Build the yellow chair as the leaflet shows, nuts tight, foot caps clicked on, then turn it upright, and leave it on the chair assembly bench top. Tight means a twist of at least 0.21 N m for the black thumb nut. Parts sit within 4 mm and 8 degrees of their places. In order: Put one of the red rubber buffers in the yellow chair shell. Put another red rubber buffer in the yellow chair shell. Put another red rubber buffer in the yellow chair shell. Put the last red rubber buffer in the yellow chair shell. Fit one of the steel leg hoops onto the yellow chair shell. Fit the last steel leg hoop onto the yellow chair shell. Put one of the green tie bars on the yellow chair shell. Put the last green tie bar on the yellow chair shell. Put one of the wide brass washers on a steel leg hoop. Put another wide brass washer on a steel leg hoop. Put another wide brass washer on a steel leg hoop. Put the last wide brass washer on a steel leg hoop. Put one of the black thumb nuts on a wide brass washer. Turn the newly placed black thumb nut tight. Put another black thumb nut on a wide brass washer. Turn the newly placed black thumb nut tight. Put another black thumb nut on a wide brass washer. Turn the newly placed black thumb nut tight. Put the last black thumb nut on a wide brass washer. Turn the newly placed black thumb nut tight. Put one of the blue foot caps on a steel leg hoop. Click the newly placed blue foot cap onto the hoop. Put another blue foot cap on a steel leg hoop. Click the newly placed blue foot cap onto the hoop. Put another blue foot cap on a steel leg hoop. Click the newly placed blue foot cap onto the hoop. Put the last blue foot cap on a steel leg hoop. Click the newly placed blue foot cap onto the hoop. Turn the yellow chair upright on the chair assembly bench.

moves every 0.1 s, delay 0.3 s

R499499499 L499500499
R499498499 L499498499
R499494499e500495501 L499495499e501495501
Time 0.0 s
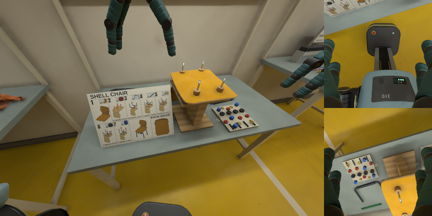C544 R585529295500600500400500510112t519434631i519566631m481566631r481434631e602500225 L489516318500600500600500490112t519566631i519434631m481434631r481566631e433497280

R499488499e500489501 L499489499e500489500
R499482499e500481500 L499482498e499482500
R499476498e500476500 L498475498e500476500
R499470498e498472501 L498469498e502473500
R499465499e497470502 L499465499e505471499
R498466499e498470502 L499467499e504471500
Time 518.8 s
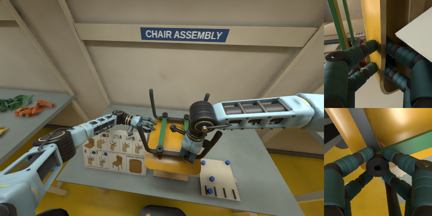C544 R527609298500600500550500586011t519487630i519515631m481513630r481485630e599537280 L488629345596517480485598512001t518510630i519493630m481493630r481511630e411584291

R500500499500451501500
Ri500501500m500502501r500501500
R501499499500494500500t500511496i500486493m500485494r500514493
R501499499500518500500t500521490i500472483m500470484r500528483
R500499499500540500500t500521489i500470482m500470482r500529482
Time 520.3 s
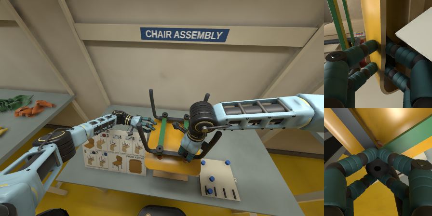C544 R527609297500600500572500570000t520493628i519507629m481507628r481492629e599537280 L488629345596517480485598512001t518510630i519493630m481493630r481511630e411584291

R501500500500445500500t500497501i500507502m500509502r500496501
R501500499500437500500t500501500i500501500m500503500r500499500e499504501
R500500498500434500500i500498499m500498499r500501499
R500500498500433500500
R500500498500440500500t500506500i500494500m500494500r500505500
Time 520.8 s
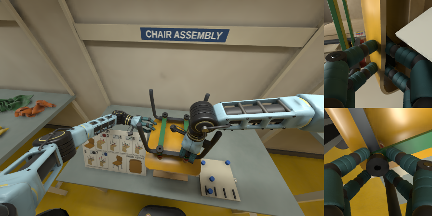C544 R527609298500600500550500586021t518482632i519519632m481519632r481482632e599537280 L488629345596517480485598512001t518510630i519493630m481493630r481511630e411585291

R500500499500451500500i500495500e501500500
Rt500505500i500495500m500495500r500505500
R500499499500494500500t500503499i500497499m500497499
R501499499500518500500t500506497i500491496m500492496r500508496
R501499499500540500500t500507497i500488495m500490496r500511495
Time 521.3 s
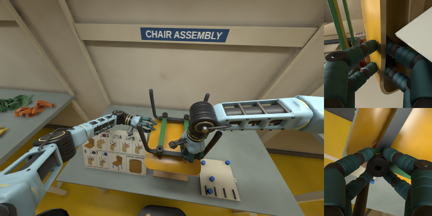C544 R527609298500600500469500595011t519487632i519514631m481515631r481486631e600539280 L488629345596517480485598512001t518510630i519493630m481493630r481511630e411585291

R501499499500555500500i500490496m500492497
R500499499500563500500t500507497i500489496m500491497r500510496
R501499499500566500500t500508496i500488495m500490496r500512495e498496500
R501499499500567500500t500509496i500487494m500489495r500513494
R501499499500561500500t500504498i500493497m500494497r500506497
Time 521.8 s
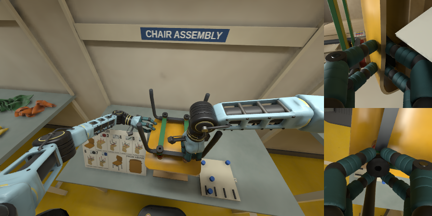C544 R527609298500600500499500600005t519490631i519511630m481511630r481489630e599538280 L488629345596517480485598512001t518510630i519493630m481493630r481511630e411584291

R500499498500549500500t500499500i500501500m500501500r500499500
R500498498501534500500t500497500i500503500m500503500r500498500
Rt500496500i500504500m500504500r500496500
Rr500497500
Rr500498500
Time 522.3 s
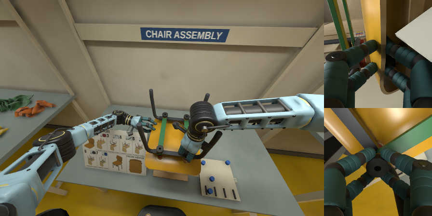C544 R527609298500600499568501573005t519489630i519511630m481511630r481488630e599537280 L488629345596517480485598512001t518510630i519493630m481493630r481511630e411585291

R501500499t500498500
Ri500501501m500501501
R501500499500499500500r500499501
R500500499500492500500m500501501
R500500499500482500500i500501500m500501501
R500500499500465500500e498500501
R500499499500450500500
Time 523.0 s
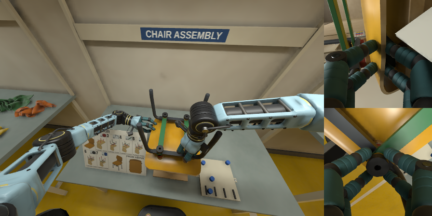C544 R527609298500600500579500562015t519484630i519516631m481515630r481484630e599537280 L488629345596517480485598512001t518510630i519493630m481493630r481511630e411585291

R500499499500440500500t499499501
R500499499500435500500
R501500498500434500500
R501500498500435500500t500505500i500495500m500494500r500505500e501503500
R501500498500445500500t500506500
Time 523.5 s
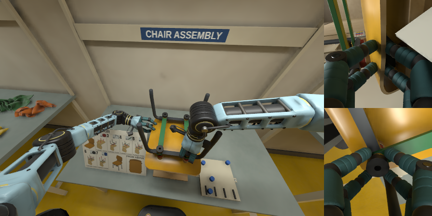C544 R527609298500600500542500591016t519484631i519516631m481516631r481484631e599537280 L488629345596517480485598512001t518510630i519493630m481493630r481511630e411585291

R500500499500459500500i500495500r500505500
R500500499500483500500t500506498i500491497m500491497r500509497
R501499499500506500500t500511495i500483492m500483492r500517492
R501499499500530500500t500508497i500488495m500488495r500512495
R501499499500548500500t500505498i500493497m500493497r500507497
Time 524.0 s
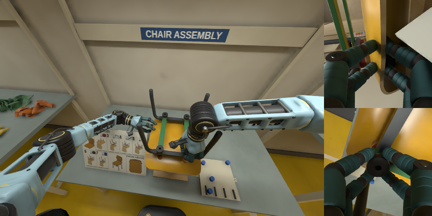C544 R527609298500600500464500593009t518488631i519513631m481512632r481488631e600538280 L488629345596517480485598512001t518510630i519493630m481493630r481511630e411584291

R500499499500560500500t500503499i500495498m500495498r500505498e499495500
R500499499500565500500r500504498
R500499499500567500500i500496498m500496498
R500499499500565500500t499503499r500504498
R500499498500555500500t499500499i500499499m500499499r500502499
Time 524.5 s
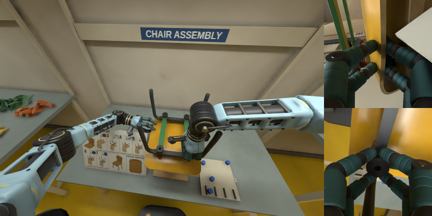C544 R527609298500600500499500600002t519491630i519509630m481508630r481491630e600539280 L488629345596517480485598512001t518510630i519493630m481493630r481511630e411584291

R500499499500540500500t500496500i500503500m500504500r500497500
R500499499501517500500t500494501i500507501m500507501r500493501
R500499499501495500500t500494501i500507501m500507501r500493501e499497500
R500499499501470500500t500495501i500507501m500507501r500493501
R500499498500452500500t500498500i500503501m500504500r500495501
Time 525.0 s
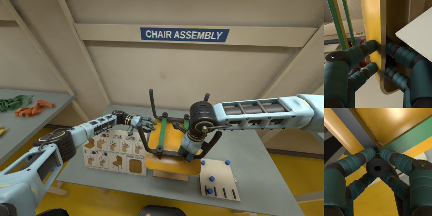C544 R527609298500600500571501570005t519489630i519510630m481510630r481490630e599537280 L488629345596517480485598512001t518510630i519493630m481493630r481511630e411585291

R500499498500440500500i500501500m500501500r500498500
R501500498500435500500t500501500r500501500
R501500499500434500500i500499500m500499500r500501500e499504501
R501500499500435500500t500505500i500495500m500495500r500505500
R500499499500445500500t500506500m500495500r500505500
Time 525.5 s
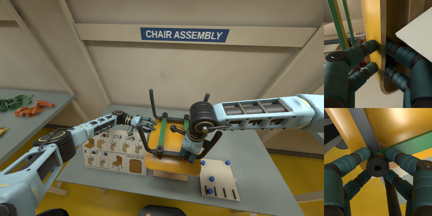C544 R527609298500600500543500591018t519483631i519517631m481518631r481482631e599538280 L488629345596517480485598512001t518510630i519493630m481493630r481511630e411585291

R500499499500459500500i500495500m500495500r500505500
R500500499500483500500t500502498i500497498m500496498r500504498
R501500499500506500500t500505497i500491496m500491496r500509496
R501500499500530500500r500510495e498496500
R501499499500548500500t499507497i500488495m500489495r500513494
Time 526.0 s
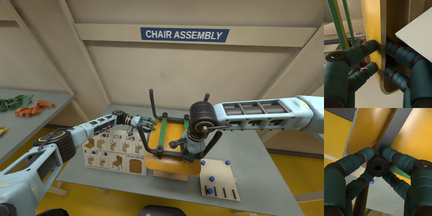C544 R527609298500600500464500593008t519488631i519513631m481513631r481487631e600539280 L488629345596517480485598512001t518510630i519493630m481493630r481511630e411585292

R501499498500560500500t499510496i500486493m500486493r500515493
R501499499500565500500t500512494i500483491m500483491r500518491
R501499499500567500500t500513494i500481490m500480490r500520490
R500498499500565500500t500510495i500485492m500484492r500516492e498495500
R500498499500555500500t499503499i500495498m500495498r500505498
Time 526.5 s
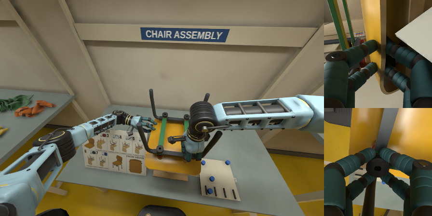C544 R527609298500600500490500599005t519489630i519510630m481510630r481489630e600538280 L488629345596517480485598512001t518510630i519493630m481493630r481511630e411584291

R500498498500540499500t499498500i500502500m500502500r500499500
R500498498501517500500t499497500i500503500m500504500r500497500
R500499499501495500500t500498500
R500499499501470500500m500501500
R501499499500452500500i500501500
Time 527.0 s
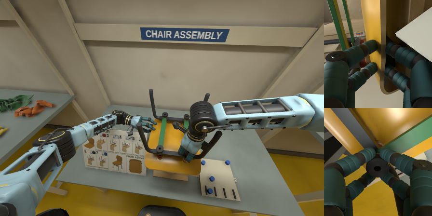C544 R527609298500600499571501570006t519489630i519511630m481511630r481489630e599537280 L488629345596517480485598512001t518510630i519493630m481493630r481511630e411584291

R501500499500440500500e499504501
R501500499500435500500
R501500498500434500500
R500500498500435500500t500502501i500498501m500498501r500503501
R501500498500445500500t499498501e501502500
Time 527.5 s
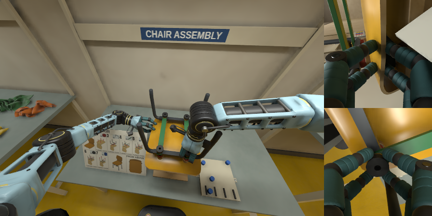C544 R527609298500600500543500590011t519487630i519514630m481513630r481485630e599538280 L488629345596517480485598512001t518510630i519493630m481493630r481511630e411584291

R500500499500459500500i500503501m500498501r500503501
R500500499500483500500t500508496i500487494m500488494r500513493
R500499499500505500500t500520491i500471485m500474485r500527484
R500499499500530500500t500521489i500470482m500472482r500528482
R500498498500548500500t500513494i500479489m500481489r500520489
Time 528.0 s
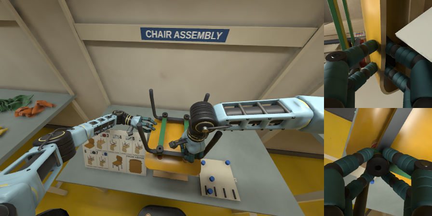C544 R527609298500600500464500593012t518486631i519514631m481512631r481488631e600539280 L488629345596517480485598512001t518510630i519493630m481493630r481511630e411584291

R501498498500560500500t499510496i500484492m500485492r500516492e500495499
R501498498500565500500i500482491m500484492r500517491
R500498498500567500500t499511495i500481490m500483491r500519490
R500498498500565500500m500482490
R500498499500555500500t499507497i500487493m500488494r500512493
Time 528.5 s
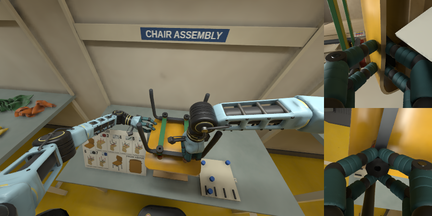C544 R527610298500600500498500600000t520493628i519508629m481506628r481493629e599539280 L488629345596517480485598512001t518510630i519493630m481493630r481511630e411584291

R500498499500542500500t499498500i500499499m500501499r500500499
R500498499500526500500t499492502i500508502m500509502r500491502
Rt499491502i500509502m500511502r500491502
Rt499492502i500509502m500511502r500490502
Rt500495502i500507502m500508502r500492502
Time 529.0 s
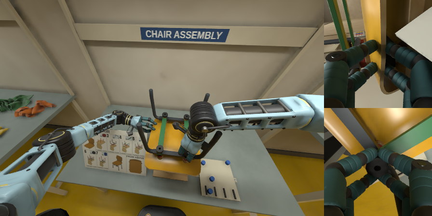C544 R527609298500600500572501570001t519491629i519509629m481507629r481492629e599537280 L488629345596517480485598512001t518510630i519493630m481493630r481511630e411584291

Rt500499501i500502501m500502501r500496501
Rt500501500i500499500m500499500r500501500
R501500498500495500500t500502499e498497500
R501500498500487500500
R500500498501473500500m500499500
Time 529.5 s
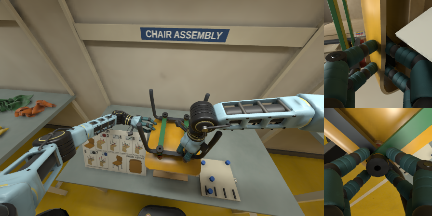C544 R527609298500600500579501561020t518482632i519518632m481519631r481481632e599537280 L488629345596517480485598512001t518510630i519493630m481493630r481511630e411584291

R500499499501457500500
R500500499500445500500
R500500499500438500500
R501500499500435500500e499503501
R501500498500433500500
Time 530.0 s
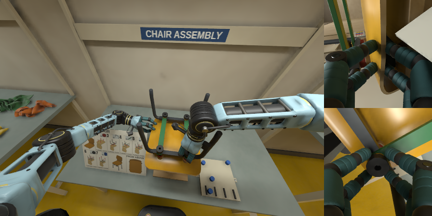C544 R527609298500600500557500582017t518483631i519517631m481517631r481483631e599537280 L488629345596517480485598512001t518510630i519493630m481493630r481511630e411584291

R501499498500439500500t500505500i500494500m500495500r500506500
R500499498500451500500
R500499499t500505500m500495500
R500500499500494500500t500504498i500491496m500492497r500508497
R500500499500518500500t500509496i500482492m500485493r500516492
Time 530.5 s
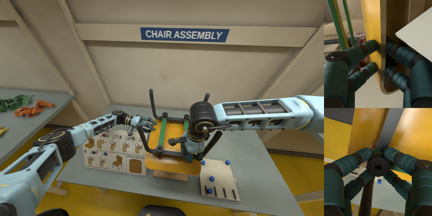C544 R527609298500600500474500597012t518486631i519514632m481515631r481486631e600538280 L488629345596517480485598512001t518510630i519493630m481493630r481511630e411584291

R500500499500540500500t500507496i500485493m500489494r500514493e499496500
R500499499500555500500r500512494
R500499498500563500500t500505497i500489494m500492496r500510495
R500499499501566500500t500508496i500485492m500488494r500514493
R500498499501567500500t500512495i500481490m500483492r500519490
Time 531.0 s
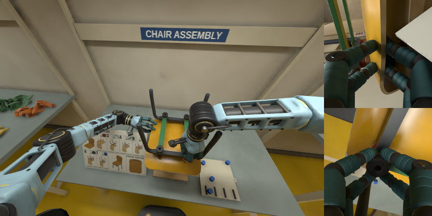C544 R527609298500600500474500597005t519489630i519511631m481509630r481490630e599539280 L488629345596517480485598512001t518510630i519493630m481493630r481511630e411584291

R500498499501561500500t500514493i500477487m500479489r500523487e499496500
R500498499500549500500t500515493i500475486m500479488r500524486
R500498499500533500500t499514493i500476486m500481489
R500498498500519500500t499513494i500477487m500483491r500518490
Rt499507497i500485493m500491496r500511495
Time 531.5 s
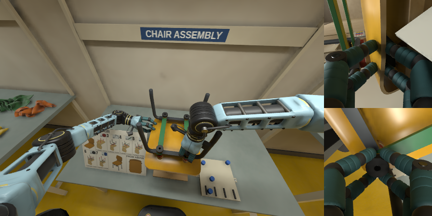C544 R527610298500600500563500577003t519490629i519510630m481507629r481493629e599538280 L488629345596517480485598512001t518510630i519493630m481493630r481511630e411584291

Ri500486493m500492496r500510495
Rr500510495
Rt499507497m500492496r500509495
hold
hold
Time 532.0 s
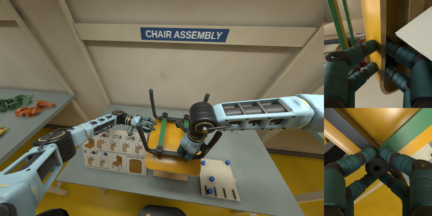C544 R527610297500600500579500561004t519490629i519510630m481507629r481492629e599537279 L488629345596517480485598512001t518510630i519493630m481493630r481511630e411584291

R500497499
R499497499
hold
Rt499508497i501484492m501491496r501511495
Rt499509496i501482491m501489494r501513494
Rt499511495i501480489m501487493r501515492
Ri501479489m501486493r501516492
Rt499508496i501484492m501489495r501512494
Rt500503499i500494498m500496498r500504498
Rt500499500i500501500m500501500r500499500
Rt500497500i500503500m500503500r500497500
Rt500497500m500503500r500497500
hold
Ri500501500
hold
R500498499500498500500i500500499
R500499499500491500500
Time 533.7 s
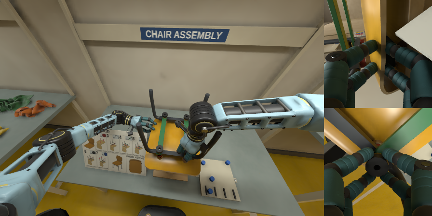C544 R527609298500600500579500561011t520487630i519514631m481510629r481489630e599537280 L487629345596517480485598512001t518510630i519493630m481493630r481511630e411584291

R500499499500482500500i500499500r500500499
R500499498500465500500e500500500
R500499498500451500500t500501500
R500499498500440500500r500502499
R500500499500435500500
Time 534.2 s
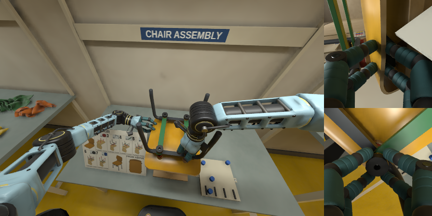C544 R527609298500600500574500567012t520486630i519514630m481511629r481488630e599537280 L488629345596517480485598512001t518510630i519493630m481493630r481511630e411584291

R500500499500434500500r500501500e501504501
R500500499500435500500t499502502i500497501m500500502r500501502
R500499498500445500500
R500500498500459500500t499498501i500499500m500503501r500497501
R500500498500483500500t499507495i500486493m500488494r500512494
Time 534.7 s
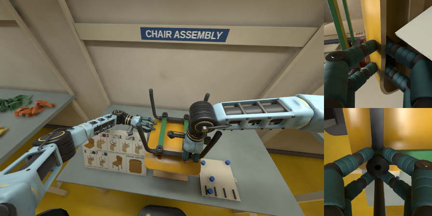C544 R526609298500600500508500600010t520487630i519514631m481511629r481488629e599538280 L488629345596517480485598512001t518510630i519493630m481493630r481511630e411584291

R501501498500505500500t499519491i500472485m500474486r500526486
R501500498500530500500i500473485e499497500
R501499498500548500500t500514493i500477487
R501499498500560500500t500511495i500480490m500481490r500518491
R500499498500565500500t499509496i500484492m500484492r500515493
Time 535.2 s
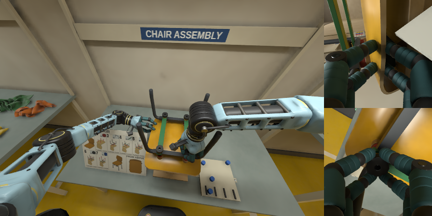C544 R526609298500600500461500592000t519491629i519508629m481507629r481492629e599539280 L488629345596517479485598512001t518510630i519493630m481493631r481511630e411584291

R500499498500567500500t499506497i500486493m500487494r500513494e499495500
R500499498500565500500t499505498i500488494m500489495r500511495
R500499498501555500500t499504499i500490496m500491496r500509496
R500499498501542500500t499503499i500492497m500492497r500508497
R500499498501526500500i500493497m500493497r500507497
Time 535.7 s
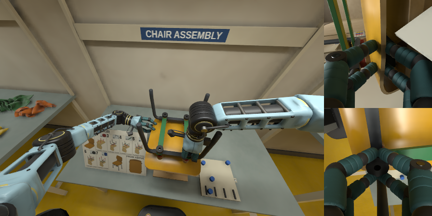C544 R526609297500600500534500594000t519493629i519507630m481506629r481492629e599538280 L488629345596517480485598512001t518510630i519493630m481493630r481511630e411584291

Rt499503499i500494497m500495498r500505498
Rt499502500i500495498m500496499r500504499
Rt499501500i500496498m500497499r500503499
Rt499501500i500497499m500497499r500502499
Rt499500500i500498499m500498499r500502500
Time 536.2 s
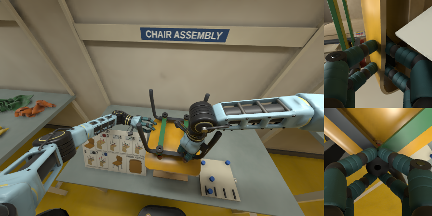C544 R526609297500600500578500562000t519492630i519508630m481507630r481492630e599537280 L488629345596517480485598512001t518510630i519493630m481493630r481511630e411585291

Ri500499499m500499499r500501500
Rt499496500i500503500m500503500r500497500
Rt499493501i500507501m500507501r500493501
Rt499492501i500508501m500508501r500492501
Rt500493501i500508501m500509501r500492501
Rt500495500
Rt500499500i500502500m500503500r500498500
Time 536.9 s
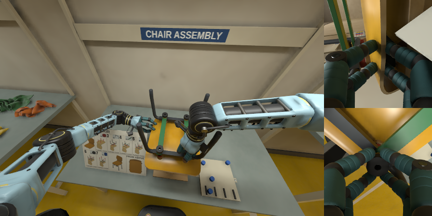C544 R526609297500600500579500561005t519489630i519510630m481510630r481490630e599537280 L488629345596517480485598512001t518510630i519493630m481493630r481511630e411585291

Ri500500499m500500501
R501500499500495500500t500502499i500495498m500496499r500504499 Lt500474484i500531480
R501500499500488500500t500505498i500490497m500491497r500509497
R500500499500474500500t500502499i500497499m500496498r500503499
R500499498500458500500t500499501i500503501m500502501r500498501
R500499498500444500500m500504502r500496502e501501500
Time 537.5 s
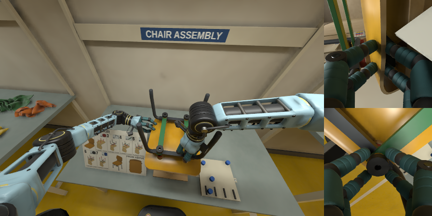C544 R526609297500600500579500561019t518482631i519517631m481518631r481483631e599537280 L488629345596517480485598512001t518510630i519493630m481493630r481511630e411585291

R501500498500437500500
R501500498500434500500
R501500498500433500500r500499500
R500499498500439500500t500505500i500496501m500494500r500506500
R500499499500451500500
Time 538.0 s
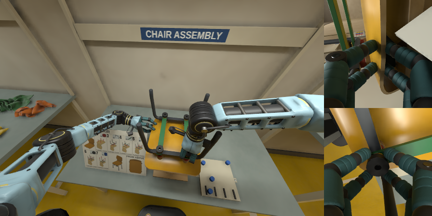C544 R526609298500600500534500594016t518483631i519516631m481516631r481484631e599537280 L488629345596517480485598512001t518510630i519493630m481493631r481511630e411584291

Rt500505500i500495500
R500500499500494500500t500502499i500496498m500495498r500504498e500497500
R500500498500518500500t500505497i500489495m500490495r500511495
R500500498500540500500t500505497r500512494
R500499498500555500500t500507497i500488495m500489495r500513494
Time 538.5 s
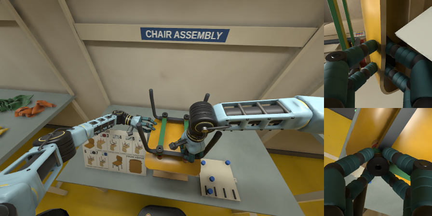C544 R526609297500600500460500592010t518488631i519514632m481512632r481487632e600539280 L488629345596517480485598512001t518510630i519493630m481493630r481511630e411584291

R500499498500563500500t500509496i500485493m500485493r500516492
R500499498500566500500t500512495i500480490m500480490r500521490e499496500
R500499498500567500500i500479489m500480489r500521489
R500498498500561500500
R500498498500549500500i500480490m500483491r500516491
